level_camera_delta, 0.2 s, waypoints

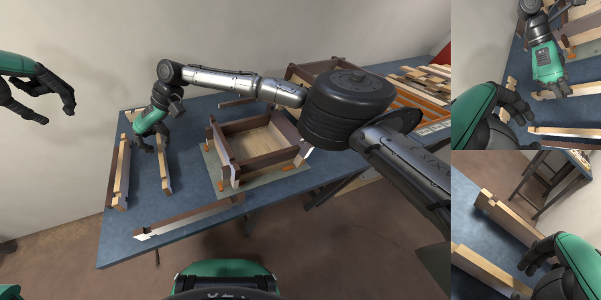R -207 349 312, 0 100 1, -94 0 -35, 28, tips 15 25 124, 23 68 125, 7 68 126, -10 40 65, -21 39 59. L -352 189 261, -1 100 0, -64 -1 -77, 28, tips 15 -25 125, 23 -68 125, 6 -68 125, -10 -40 66, -22 -39 59. Base. Head 0 41. Camera 421, 0 76 65, 100 0 0

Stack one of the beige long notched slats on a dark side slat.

R500532496500500500487t500507500i500495500m500491499r500500500l500500499 L500500501500500500501t500500499i500501500m500500500r500500500l500500499 B500499501 E499500
